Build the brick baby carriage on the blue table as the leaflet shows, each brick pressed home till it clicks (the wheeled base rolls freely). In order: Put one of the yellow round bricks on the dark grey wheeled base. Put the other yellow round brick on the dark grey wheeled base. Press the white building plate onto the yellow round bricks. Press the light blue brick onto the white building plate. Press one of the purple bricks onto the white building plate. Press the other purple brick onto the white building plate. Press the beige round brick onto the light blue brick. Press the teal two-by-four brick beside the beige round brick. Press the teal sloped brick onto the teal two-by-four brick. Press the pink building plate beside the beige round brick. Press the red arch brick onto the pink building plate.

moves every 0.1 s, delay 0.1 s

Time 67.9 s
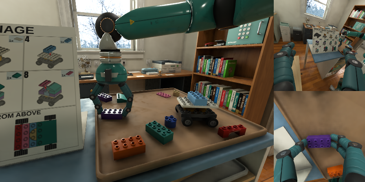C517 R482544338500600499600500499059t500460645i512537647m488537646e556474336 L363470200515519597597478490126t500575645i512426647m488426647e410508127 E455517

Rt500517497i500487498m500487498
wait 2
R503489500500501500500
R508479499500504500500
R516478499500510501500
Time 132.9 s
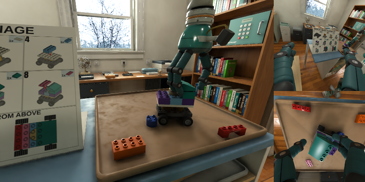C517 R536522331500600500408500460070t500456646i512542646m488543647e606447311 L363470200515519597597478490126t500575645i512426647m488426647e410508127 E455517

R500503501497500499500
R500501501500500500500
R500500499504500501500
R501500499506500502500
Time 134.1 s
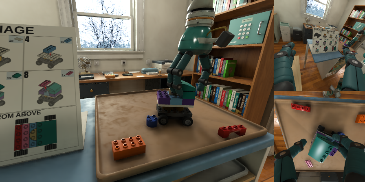C517 R536523331499600500408499460070t500456646i512542646m488543647e606447311 L363470200515519597597478490126t500575645i512426647m488426647e410508127 E455517

R499499500
R498491500
R496481500t500504500i500495501m500496500
R494476505t500511500i500488501m500488500
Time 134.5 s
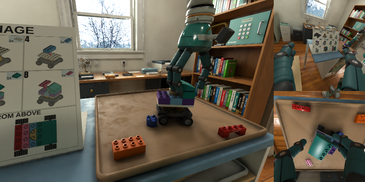C517 R536521331499600500408499460070t500456646i512542646m488543647e606447311 L363470200515519597597478490126t500575645i512426647m488426647e410508127 E455517

R492478510500497500500t500511499i500488500m500488500
R494487509500479500500t500512500i500488500m500488500
R498496504500460500500t500512500i500488500m500488500
R500499500501451500500t500512500i500488500m500488500
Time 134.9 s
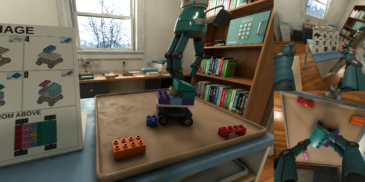C517 R533513333499600500414499449046t500467646i512530647m488531647e605447313 L363470200515519597597478490126t500575645i512426647m488426647e410508127 E455517

R500500499501449500500t500503499i500498499m500498499
R500500500501449500500t500510497i500492498m500492498
R500500501501449500500t500502500i500499500m500499500
R500500500501448500500t500509498i500492499m500492499
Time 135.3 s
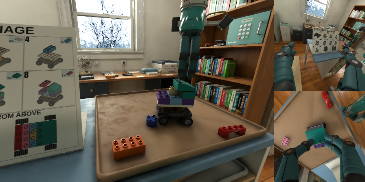C517 R533513334499600499480499402023t500480644i512520646m488520646e605447313 L363470200515519597597478490126t500575645i512426647m488426647e410508127 E455517

R500500500501448500500t500500501i500499501m500499501
R500500500501448500500t500503499i500497499m500497499
R500500500501449500500t500510497i500492498m500493498
R500501500501449500500t500501500i500499500m500499500
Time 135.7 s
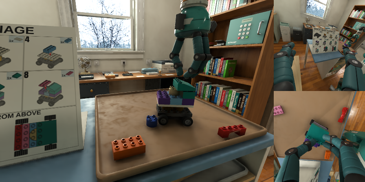C517 R533513334500600499554500416016t500483644i512516646m488517646e605447313 L363470200515519597597478490126t500575645i512426647m488426647e410508127 E455517

R500500500501449500500t500503499i500497499m500497499
R500500500501449500500t500493503i500505502m500504502
R499500501501452499500
R494502505500469496500
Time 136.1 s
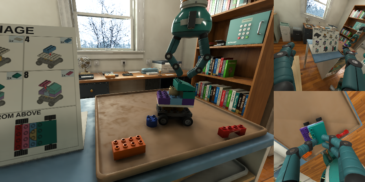C517 R533513334500600500597500474013t500485644i512515646m488515646e605447313 L363470200515519597597478490126t500575645i512426647m488426647e410508127 E455517

R489503509499488492500e478513522
R491502507499498493500e482509517
hold
hold
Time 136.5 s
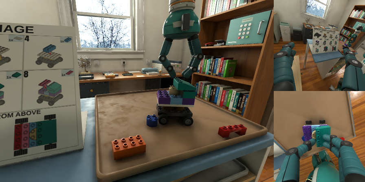C517 R530514336508600499599492493019t500482646i512517647m488517647e598451319 L363470200515519597597478490126t500575645i512426647m488426647e410508127 E455517

hold
hold
hold
R499504500
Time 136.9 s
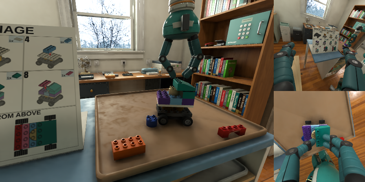C517 R530514336508600499599492493019t500482646i512517647m488517647e598451320 L363470200515519597597478490126t500575645i512426647m488426647e410508127 E455517

R500507500501501500500
R500507500
R500506501
R500506500
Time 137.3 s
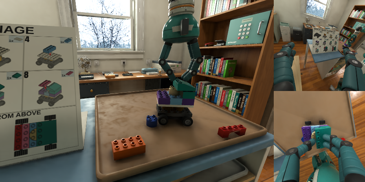C517 R530516336508600500599492492019t500482646i512517647m488517647e598452320 L363470200515519597597478490126t500575645i512426647m488426647e410508127 E455517

R500505500
R500506500
R500507500
R500507500
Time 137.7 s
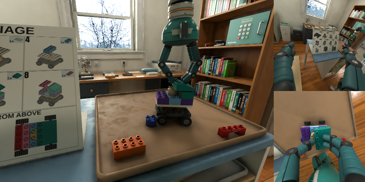C517 R530518336508600500599492492019t500481646i512517646m488517646e598452320 L363470200515519597597478490126t500575645i512426647m488426647e410508127 E455517

hold
R501507500i500502501m500502501
Rt500501499
hold
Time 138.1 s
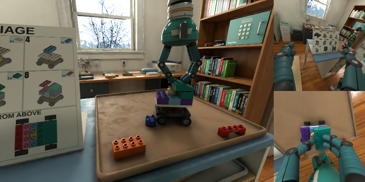C517 R530518336509600500599491492019t500480646i512516646m488517646e597453321 L363471200515519597597478490126t500575645i512426647m488426647e410508127 E455517

R501510500m500502502
R500513500
R500515500t500505499i500499501m500500501
R501517501t500506498i500498500m500499500
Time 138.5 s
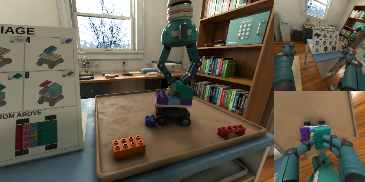C517 R530519337509600500599491492019t500480645i512516645m488516645e597453321 L363471200515519597597478490126t500575645i512426647m488426647e410508127 E455517

hold
Rt500507498m500499501
Rt500508498i500497501m500498501
Rm500497501
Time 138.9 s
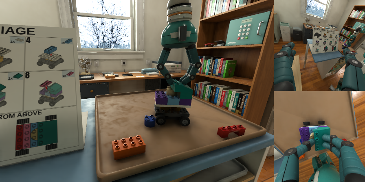C517 R530519337509600500599491492019t500480645i512516644m488516644e597453321 L363471200515519597597478490126t500575645i512426647m488426647e410508127 E455517

R502513500t500509498
R501505500t500506498i500498501m500499501
R500496500500500500500t500501500i500502502m500502502
R499489500t500497500i500504501m500504501
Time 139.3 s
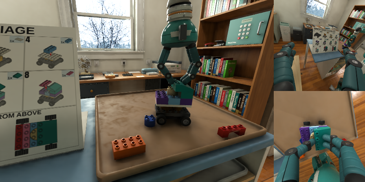C517 R530518336509600500599491492019t500481645i512517645m488517645e597453321 L363471200515519597597478490126t500575645i512426647m488426647e410508127 E455517

R499483500t500496501i500504501m500504501
R500483500
R500486500
R500492500
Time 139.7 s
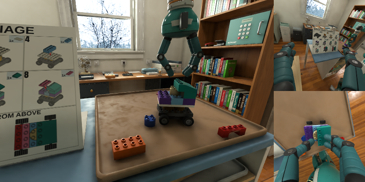C517 R529512336509600501599491492025t500478646i512520647m488520646e597452320 L363470200514519597597478490126t500575645i512426647m488426647e410508127 E455517

hold
R500500500
hold
Rm500501500
Rt500492502i500508502m500508502
Rt500478504i500525504m500522504
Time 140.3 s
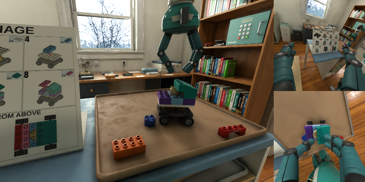C517 R529510336509600501599491492026t500478646i512521647m488521646e597451320 L363470200515519597597478490126t500575645i512426647m488426647e410508127 E455517

Rt500463503i500537502m500541502
Rt500459499i500543498m500543499
Rt500469496i500531496m500528497
Rm500516496
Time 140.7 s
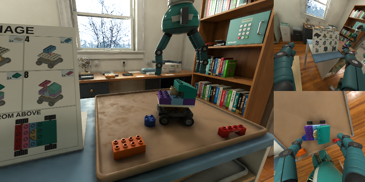C517 R529510336509600501599491492110t500436649i512563650m488564650e597451320 L363470200515519597597478490126t500575645i512426647m488426647e410508127 E455517

Rt500492497
hold
R500501502500501500500t500503499i500497499m500497499
R501502514500506501500t500512500i500489500m500488500
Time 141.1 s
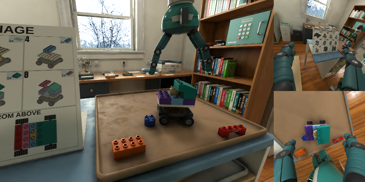C517 R529510336509600500599491492126t500425646i512573647m488573647e597451320 L363470200515519597597478490126t500575645i512426647m488426647e410508127 E455517

R501504528500512501500t500512500i500489500m500488500
R502505539500516502500t500510500i500489500m500489500
R502507544500518502500t500507500i500490500m500489500
R502512544500519502500t500506500i500490500m500489500
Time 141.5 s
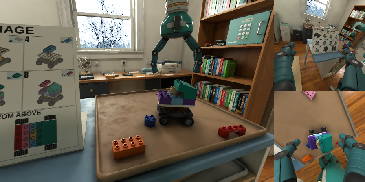C517 R530512349507600499596493474103t500439646i512559647m488559647e596453321 L363470200515519597597478490126t500575645i512426647m488426647e410508127 E455517

R502518542501519502500t500505500i500490500m500489500
R502524540501519502500t500506499i500490499m500489497
R502528537501519502500t500507500i500489496m500489493
R502530536502519502500t500508499i500489490m500489488
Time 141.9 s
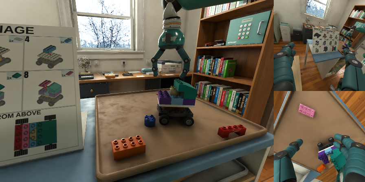C517 R531521367503600497585496448082t500447646i512547647m488544645e591458325 L363470200515519597597478490126t500575645i512426647m488426647e410508127 E455517

R502530536502519501500t500509498i500494494m500495494
R501529536502519501500t500509494i500496493m500497494
R501529533502518502500t500509491i500497495m500499498e482514509
R501526525501514501500t500505494m500499498
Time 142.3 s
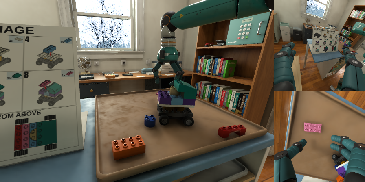C517 R532533382501600499567498426061t500458642i512536637m488535636e584465330 L363470200515519597597478490126t500575645i512426647m488426647e410508127 E455517

R500521517501510501500t500504494
R500513508t500502500i500499500m500499500
R501504503501502500500t500503501i500497499m500496499
Rt500500499i500501500m500501500
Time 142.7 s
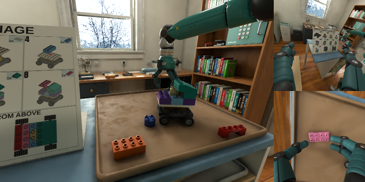C517 R532541388500600499557500418054t500463636i512534635m488534635e579470332 L363470200515519597597478490126t500575645i512426647m488426647e410508127 E455517

R500500500t500500497i500501500m500501500
R500502499
R500507499502499501500
R500512500504498503500
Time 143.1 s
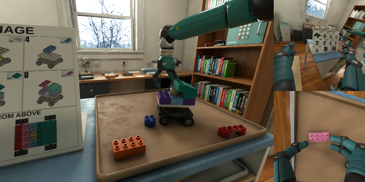C517 R532542388500600500557500418053t500464634i512534635m488534634e579470332 L363470200515519597597478490126t500575645i512426647m488426647e410508127 E455517

R501513500504499502500
R500512500
R500510500
R500509500
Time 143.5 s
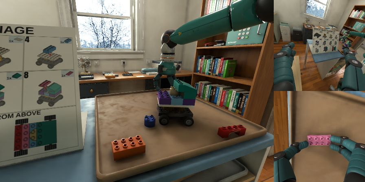C517 R532547388498600504558505419054t500464634i512534635m488534634e582471331 L363470200515519597597478490126t500575645i512426647m488426647e410508127 E455517

R500505500
hold
R500503500
hold
Rt500503498
R500503500t500505496
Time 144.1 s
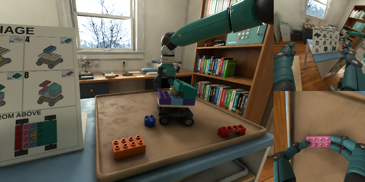C517 R532548388497600505558505419054t500464633i512535634m488535634e582472331 L363471200515519597597478490126t500575645i512426647m488426647e410508127 E455517

hold
Rt500501501i500499500m500499500
Rt500505501i500494499m500494499
Rt500511498i500489497m500489497
